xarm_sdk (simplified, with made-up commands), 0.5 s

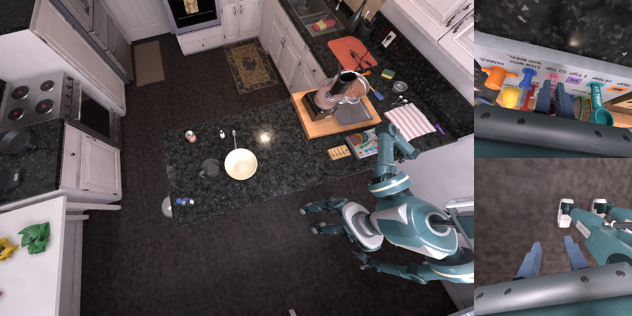R 3 -334 478, -8 27 -96, -21 94 28, 40. L 444 382 977, 9 57 -82, -98 17 1, 10. Base. Camera -736 439 2173, 11 31 -94, 89 -45 -4
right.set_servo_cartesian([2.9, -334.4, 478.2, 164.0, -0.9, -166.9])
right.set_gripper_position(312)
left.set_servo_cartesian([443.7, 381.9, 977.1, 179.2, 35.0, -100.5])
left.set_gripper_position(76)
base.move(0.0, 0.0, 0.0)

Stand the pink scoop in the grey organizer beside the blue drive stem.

right.set_servo_cartesian([2.6, -334.4, 478.2, 164.0, -0.8, -166.9])
left.set_servo_cartesian([443.3, 382.1, 976.0, 179.2, 35.0, -100.5])
left.set_gripper_position(192)
base.move(0.1, 0.0, 0.0)
